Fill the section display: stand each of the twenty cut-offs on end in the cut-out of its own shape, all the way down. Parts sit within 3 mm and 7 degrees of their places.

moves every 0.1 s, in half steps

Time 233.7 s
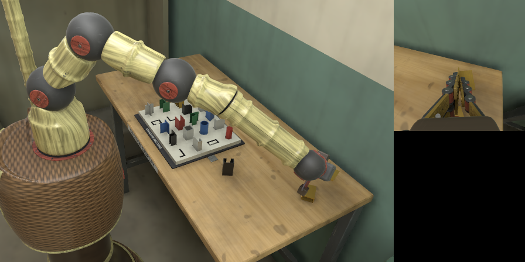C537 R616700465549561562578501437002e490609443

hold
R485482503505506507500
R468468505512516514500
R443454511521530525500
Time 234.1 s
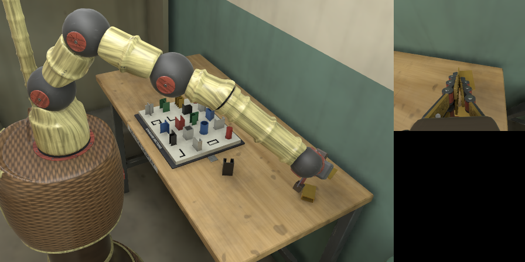C537 R613697466550561561573509432002e488605444

R422452514531542535500
R409454517538550543500
R407458518539554547500e437426518
R404468518539554547500
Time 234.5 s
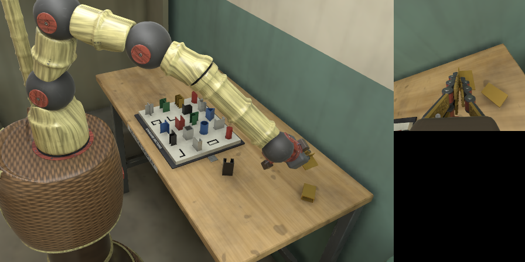C537 R596688469554561558538544419002e474588447

R404474518541556545500
R401484518541556545500
R400484520542556544500
R399486521542556544500
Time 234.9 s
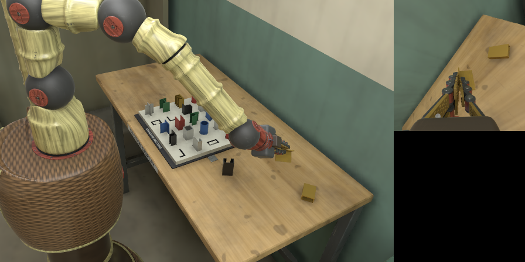C537 R579685471558562554496568427002e460574451

R399490521540558542500
R399494521540558542500
R397496520542558541500
R397496520543558539500
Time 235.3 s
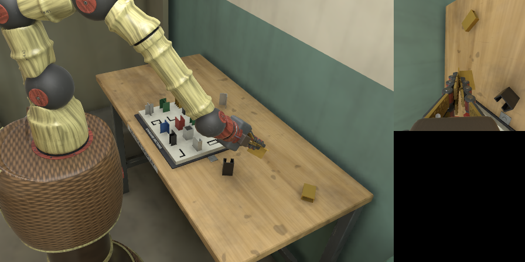C537 R556684476561564547446577465002e445563456

R396496522543560539500
R396498522542560541500
R393500522542560541500
R394500520543560539500
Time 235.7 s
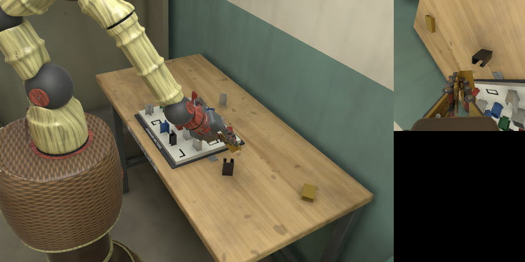C537 R535684480561568540423562513002e431554460

R391502521543560537500
R391504521541560538500
R389508521541560538500
R389512521541560538500
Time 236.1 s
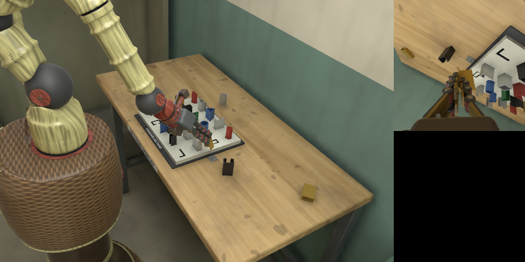C537 R514685484559573534426532560002e418547463

R390518519540560537500
R398522518535554533500
R415528514528544530500
R447534509518528519500
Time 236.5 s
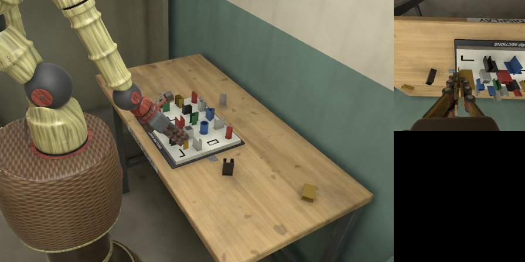C537 R494690487554578530449502586002e410543464

R479536504
R496528499
R498514499
R498502499
